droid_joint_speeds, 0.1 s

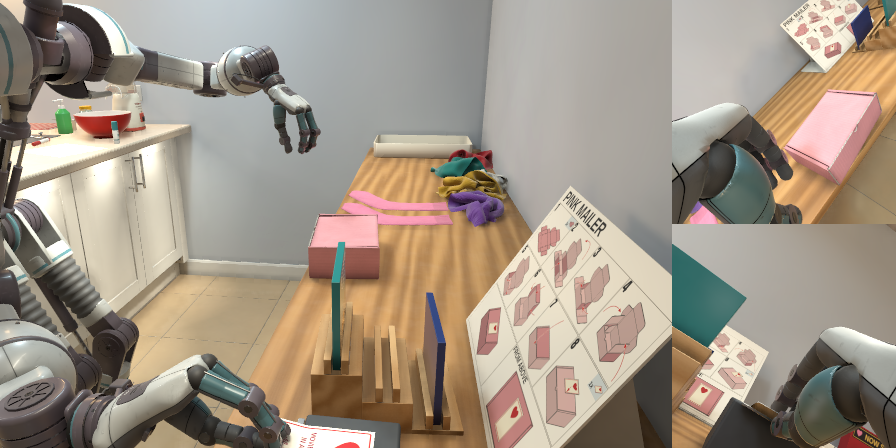R joints 37 22 35 73 105 -38 -90, 786 -668 86, 89 0 -47, 47 0 89, 0, tips 21 49 154, 30 67 156, 6 69 154. L joints 75 72 -52 131 61 -62 33, 608 247 239, 7 -4 -100, -90 42 -8, 29, tips 21 -33 153, 30 -83 154, 5 -83 154. Torso joints 479. Base. Camera 934 -1098 476, -15 94 -32, 99 16 -1

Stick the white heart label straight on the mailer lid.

[0.00, 0.00, 0.00, 0.00, 0.00, 0.00, 0.00, 1.00, 0.000, 0.000, 0.000, 0.000, 0.000, 0.000, 0.000, 0.000, 0.000, 0.00, 0.00, 0.00, 0.00, 0.00, 0.00, 0.00, 0.75, 0.000, 0.000, 0.000, 0.000, 0.000, 0.000, 0.000, 0.000, 0.000, 0.000, 0.000, 0.000, 0.00]
